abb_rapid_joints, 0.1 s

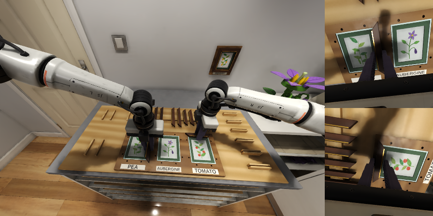R joints 80 38 -86 101 -99 89 -27, 460 -161 38, 0 0 -100, -100 2 0, 26. L joints 111 20 -123 111 -79 61 82, 385 75 40, 0 0 -100, -1 -100 0, 19. Torso joints 386. Base. Head 3 43. Camera 152 4 500, 73 3 -68, 4 -100 0
T_ROB_R: MoveAbsJ [79.6,38.2,-86.0,100.6,-98.7,88.8,-27.0], vmax, fine, tool0;
T_ROB_R: g_MoveTo 26.0;
T_ROB_L: MoveAbsJ [110.6,20.0,-122.7,111.1,-79.2,60.5,82.1], vmax, fine, tool0;
T_ROB_L: g_MoveTo 18.8;
Set_torso [385.6];
Set_base [0.0,0.0,0.0];
Set_head [2.5,43.0];

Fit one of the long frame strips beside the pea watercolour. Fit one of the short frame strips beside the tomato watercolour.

T_ROB_R: MoveAbsJ [79.6,38.2,-86.1,100.5,-98.7,88.9,-27.0], vmax, fine, tool0;
T_ROB_R: g_MoveTo 33.8;
T_ROB_L: MoveAbsJ [110.4,19.9,-122.9,111.0,-79.4,60.3,82.2], vmax, fine, tool0;
T_ROB_L: g_MoveTo 8.3;
Set_base [-0.1,0.0,0.0];
